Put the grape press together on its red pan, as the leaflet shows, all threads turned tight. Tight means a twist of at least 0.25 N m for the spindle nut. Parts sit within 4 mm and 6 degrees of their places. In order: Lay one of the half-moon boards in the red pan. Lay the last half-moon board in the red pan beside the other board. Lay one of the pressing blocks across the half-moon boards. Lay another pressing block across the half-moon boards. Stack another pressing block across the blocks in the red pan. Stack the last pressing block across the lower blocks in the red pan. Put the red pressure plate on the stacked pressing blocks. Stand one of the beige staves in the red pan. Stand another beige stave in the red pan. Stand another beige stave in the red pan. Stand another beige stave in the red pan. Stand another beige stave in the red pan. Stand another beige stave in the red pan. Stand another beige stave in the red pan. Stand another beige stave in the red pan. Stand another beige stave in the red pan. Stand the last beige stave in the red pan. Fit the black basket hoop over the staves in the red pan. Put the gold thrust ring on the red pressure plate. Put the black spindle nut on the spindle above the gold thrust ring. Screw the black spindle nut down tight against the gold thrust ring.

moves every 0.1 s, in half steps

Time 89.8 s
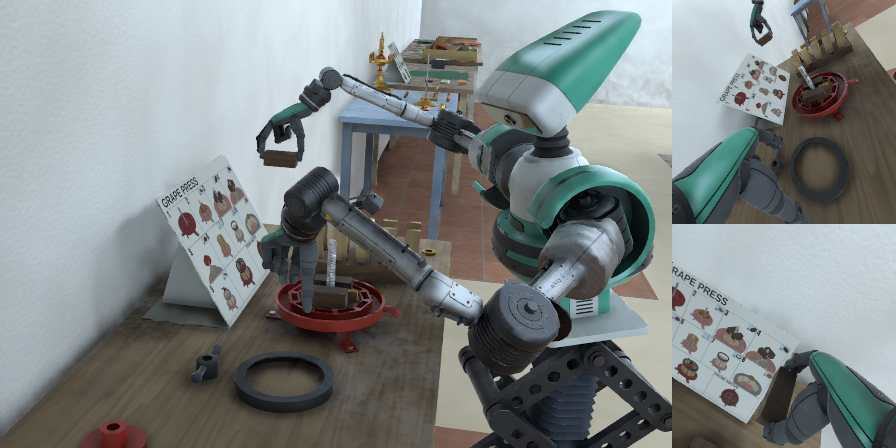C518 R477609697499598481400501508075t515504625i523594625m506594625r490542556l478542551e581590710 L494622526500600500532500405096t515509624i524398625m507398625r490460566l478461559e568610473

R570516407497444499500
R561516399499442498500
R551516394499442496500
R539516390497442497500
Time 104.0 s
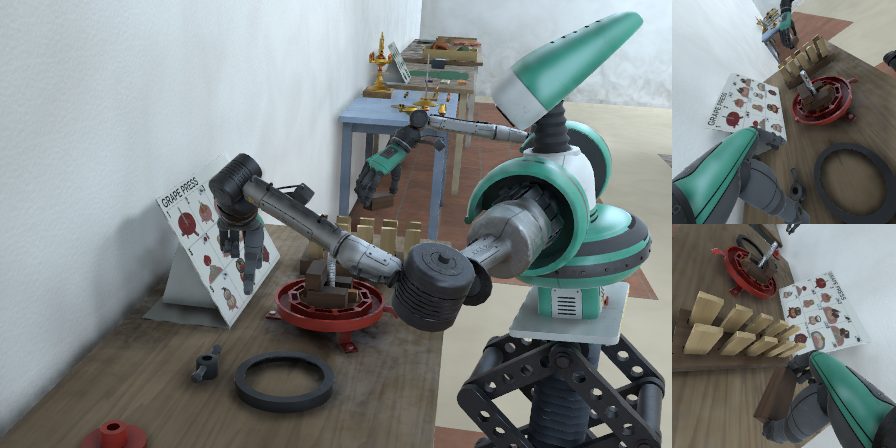C518 R539636712490599514426502432075t516505625i520596626m504596625r487592621l472593608e641595713 L474623542500600500503500400096t515509624i524398625m507398625r490460566l478461559e541599481

R488452391500480500500
R490460389499480498500
R488464383497480499500e463494503
R486468380498480501500e454490502
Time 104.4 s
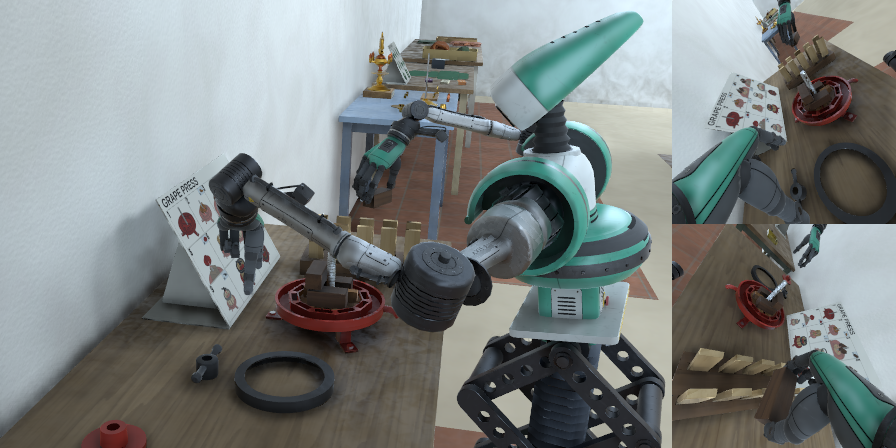C518 R536627688488599512437502422076t514505625i521596626m504596625r487592621l472593608e635595713 L474623542500600500503500400096t515509624i524398625m507398625r490460566l478461559e541599481

R487472377500480500500e449492501
R489478376500478500500
R487478375498478501500
R485482376498478501500
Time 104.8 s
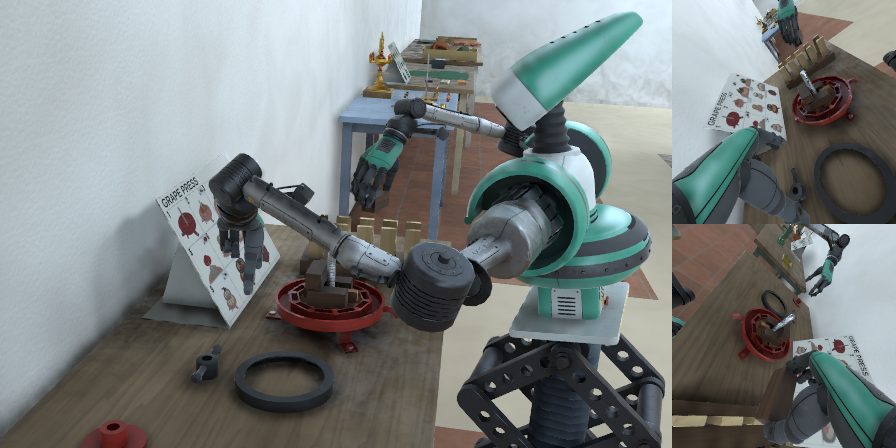C518 R533622661486599510450502413076t514505625i521596626m504596625r487592621l472593608e622594713 L474623542500600500503500400096t515509624i524398625m507398625r490460566l478461559e541599481

R485486376500478500500e415494484
R485490376499478498500e408490474
R483496376497480499500t501518499e410492469
R479506378498480501500e406496457
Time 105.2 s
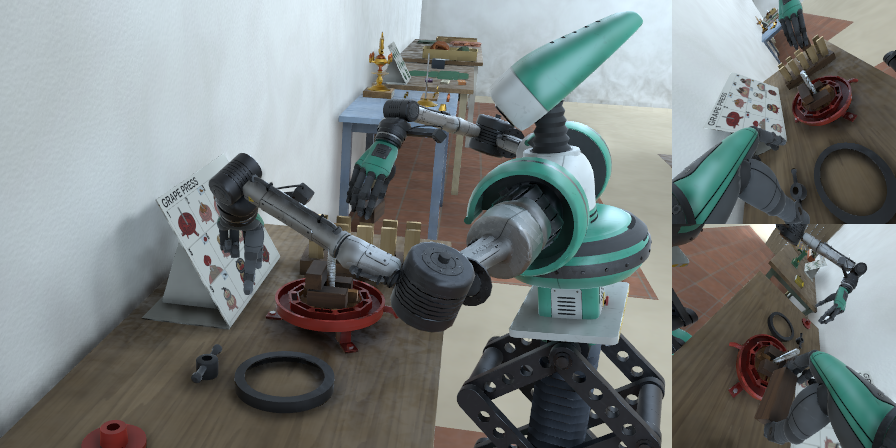C518 R529620635486599508464502407076t514505625i521596626m504596625r487592621l472593608e603592708 L473622542500600500503500400096t515509624i524398625m507398625r490460566l478461559e541599481

R477518378498478501500e408502450
R473528391498480501500
R473542408499484503500
R474558433499488503500
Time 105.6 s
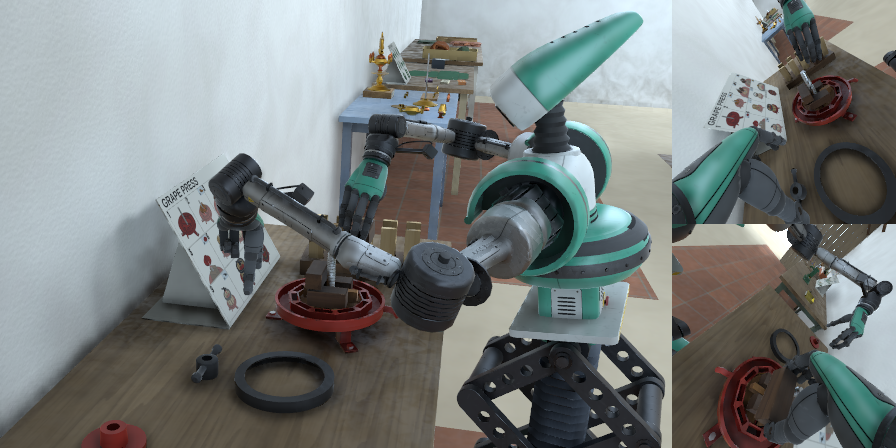C518 R523626612485599506478502403076t515505625i521596626m504595625r487592621l472593608e585593697 L473623541500600500503500400096t515509624i524398625m507398625r490460566l478461559e541599481

R473568454498492501500
R477566477
R480558492e492522490
R487538500
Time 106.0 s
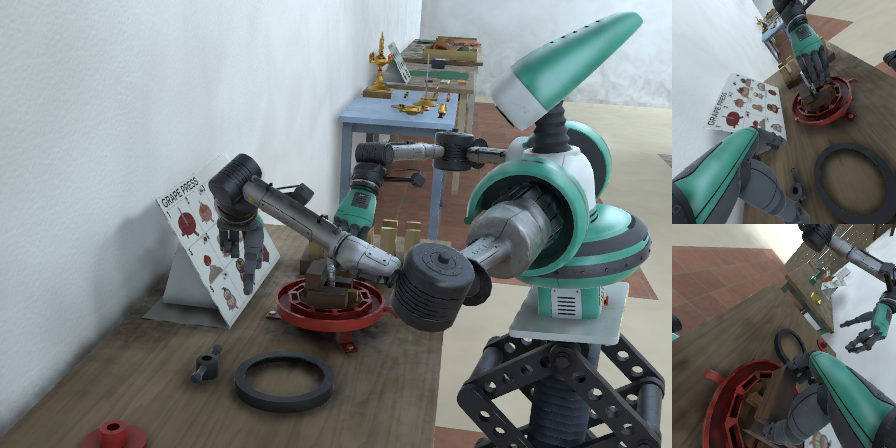C518 R518640605485599505481502402076t515505625i521596626m504595625r487592621l472593608e579599691 L473623542500600500503500400096t515509624i524398625m507398625r490460566l478461559e541599481

R496516501501498502500
hold
hold
R492502503501502502500
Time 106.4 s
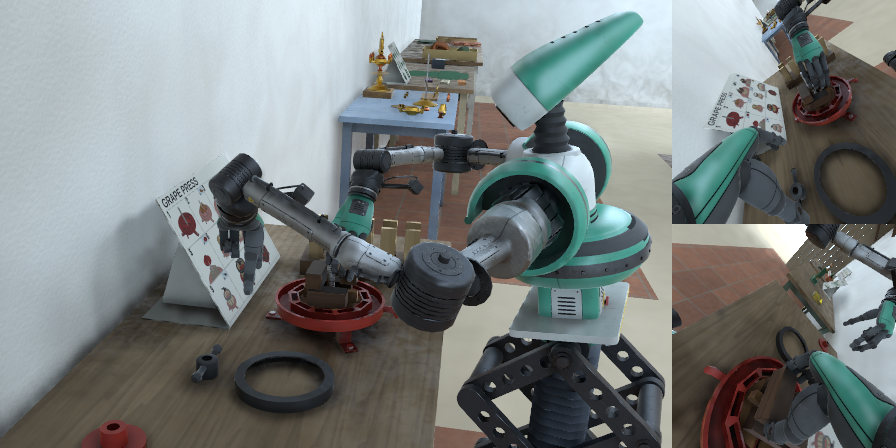C518 R518642605484599505482502402076t515505625i521596626m504595625r487592621l472593608e579600691 L474623542500600500503500400096t515509624i524398625m507398625r490460566l478461559e541599481

R487506505501504502500
R488510502501506502500
R492512501
R496512501t502518499i499492501
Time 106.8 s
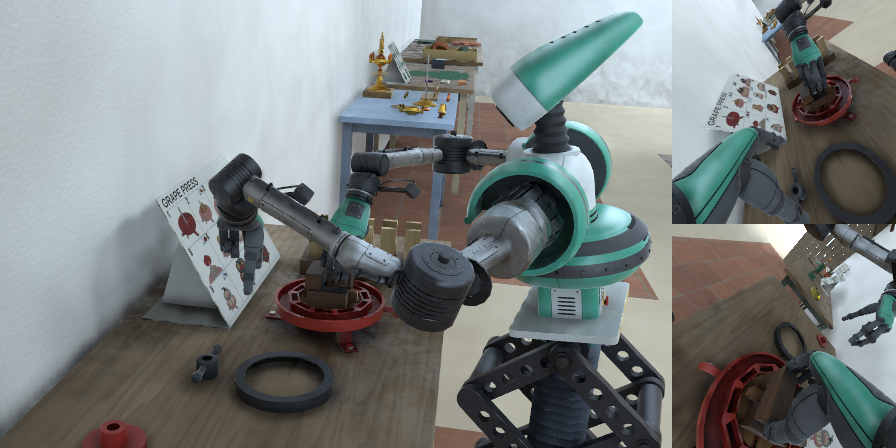C518 R515644605483598506479503402076t515505625i521596626m504595625r487592621l472593608e579601691 L473623542500600500503500400096t515509624i524398625m507398625r490460566l478461559e541599481

R498514501
R500512500
R500510500
hold
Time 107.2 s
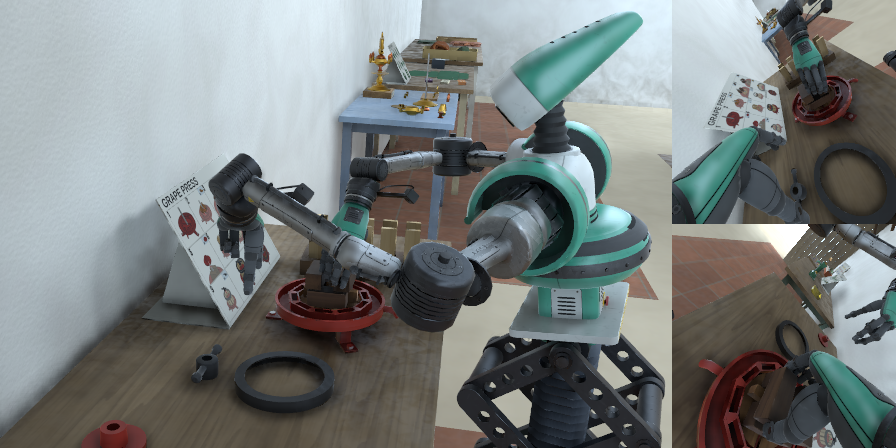C518 R515647606483598506479503402075t516505625i520596626m504595625r487592621l472593608e579602691 L473623542500600500503500400096t515509624i524398625m507398625r490460566l478461559e541599481

hold
hold
Rt500509500i500496501m500496500 L486510484500490500500t500494500i500504500m500506500
Rt500499500i500499500m500499500 L469520467498476501500t500488500i500509500m500511500
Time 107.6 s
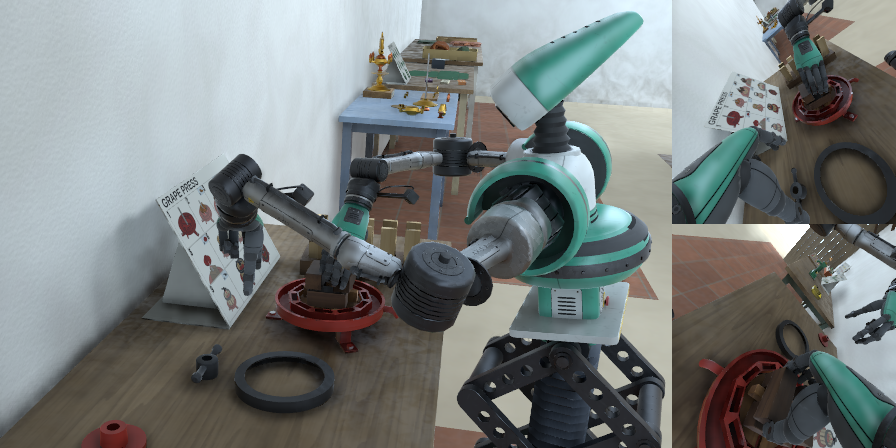C518 R515647606483598506479503402076t516505625i520596626m504595625r487592621l472593608e579602691 L472623540500600500505500400093t515507624i524399626m507399625r490460566l478461559e541599481

Ri500501500m500501500r500501500l500501500 L453532451500462500500t500488500i500510500m500512500
Rt500499500i500502500m500502500r500502500l500502499 L442538440500454500500t500489500i500510499m500512500
Rt500499500i500503500m500503500r500503500l500503499 L437544431500450500500t500495500i500509500m500505500
Rt500498500m500503500r500504500l500503499 L434546430499448503500t500495500i500504500m500504500
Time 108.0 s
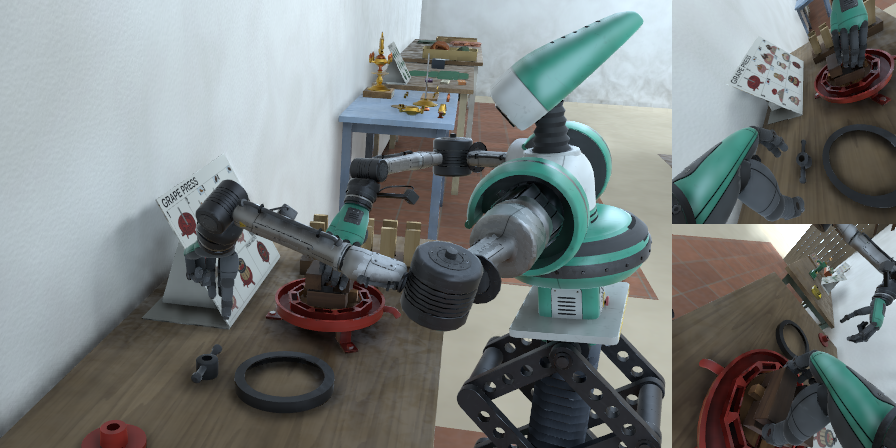C518 R515647606483598506479503402081t516502624i520599626m503597625r487594621l472595607e579602691 L461631529501600500536500407065t515493625i524413625m507414625r490460566l478461559e544598479

Rt500489500i500505499m500507500r500509500l500507497 L434548428499448503500
R502496499i500506498m500504500l500506497 L434548428498446501500t500491500i500502500m500504500r500500499l500499499
R501468502t499493499 L434548428500446500500t500498500i500501500m500501500r500499500l500499500
R501436504 L432548431501446502500t500493500i500505500m500504500r500500499l501499499
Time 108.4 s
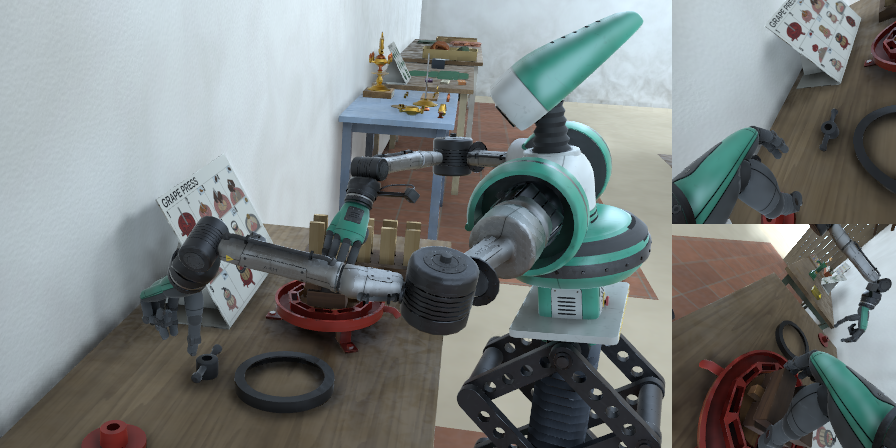C518 R515645606483598506479503402096t516492624i520604625m503603625r487602621l472601604e579601691 L447642513501600500569499427056t515487625i524415626m507417625r490460566l478461559e543600480

R501408515502504499500i501502500e499454504 L432548431499448503500t500504500i500501500m500499500r500500501l501500501e479520518
R503398526501506497500i501500500m501500500e506448511 L435548432498448501500
R504404547499508496500i500498501e517458517 L442546438498452501500
R506422568498512494500i500497501e532470529 L449544448498460501500i500499500
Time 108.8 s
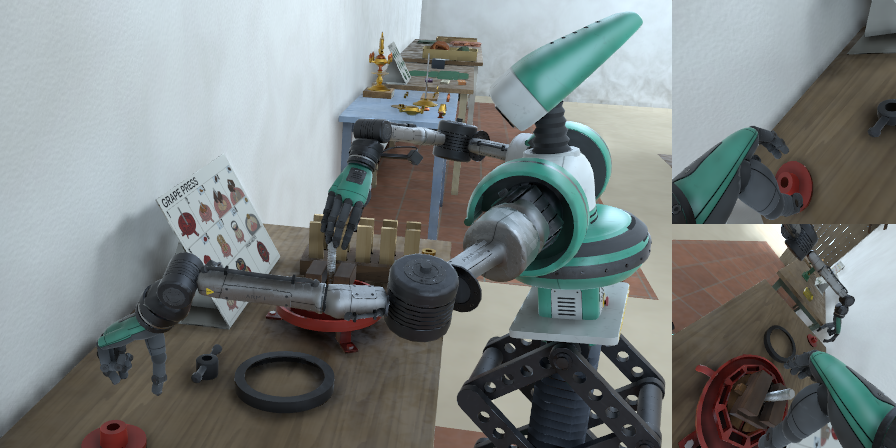C518 R515625611484599507476503403096t515491624i521604625m504602625r487603621l472602604e581592693 L433652499502600501590499457059t515490625i524416626m507416625r490460566l479461559e537605486

R507442589498516494500e543480536 L460536461497470503500
R508460605497518492500e554492542 L473530473499478503500
R509478620497520492500e562500543 L486516486498486501500
R509494626497522492500e569506543 L494504496
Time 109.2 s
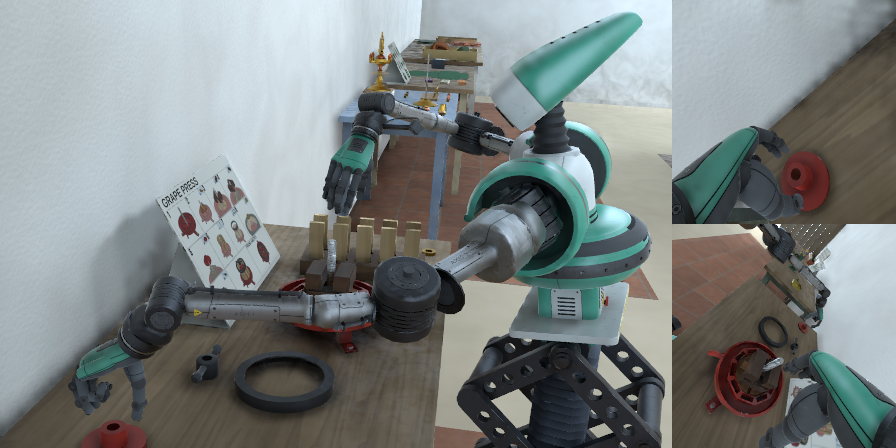C518 R517616633490599506463502407095t515491624i521600626m504602625r487603621l472602604e592590702 L427659493501600500596499473060t515490625i524416626m507416625r490460566l479461560e533608491

R510506628497522492500e566508536
R510514628497522491500e562512531
R510516628497522491500e560510525
R509518626495522493500e552510520
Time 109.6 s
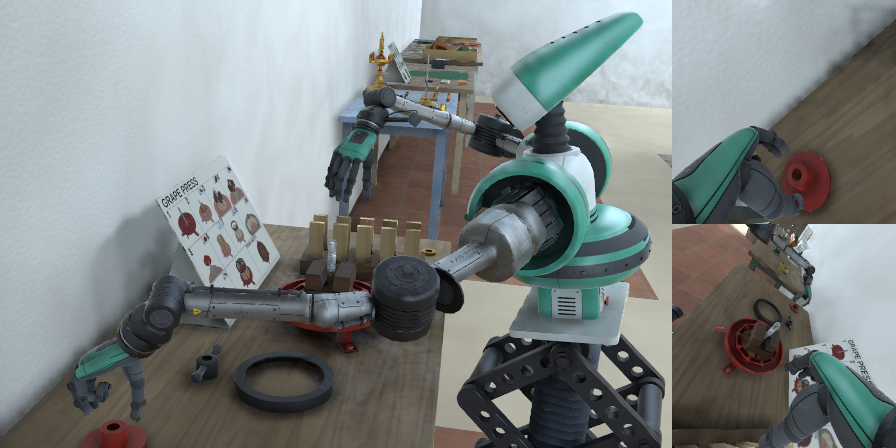C518 R520618660496600504449502414095t515491624i521600626m504602625r487603621l472602604e606592709 L427659493501600500596499474060t515490625i524416626m507416625r490460566l479461560e533608491

R507516614496520495500e543506514
R509520601498518494500e536504510
R507520578498514494500
R505518556499510496500
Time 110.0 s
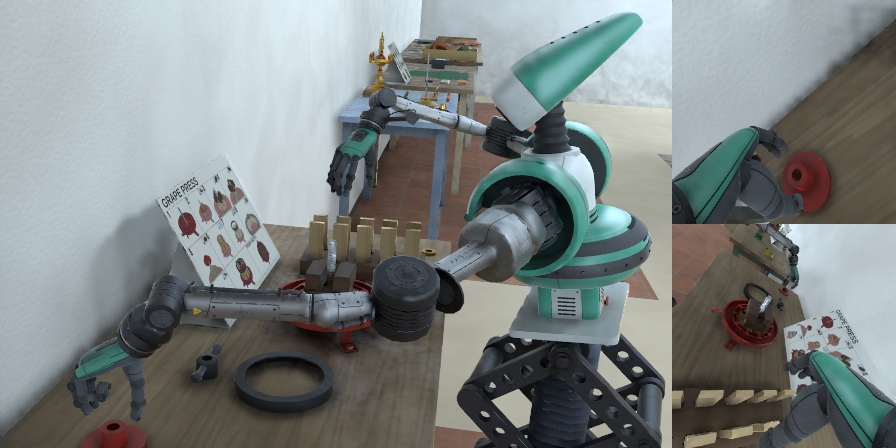C518 R522622682501600501438501422095t515491624i521600626m504602625r487603621l472602604e614594711 L427658493501600500596499474060t515490625i524416626m507416625r490460566l479461560e533608491

R502510529
hold
hold
hold
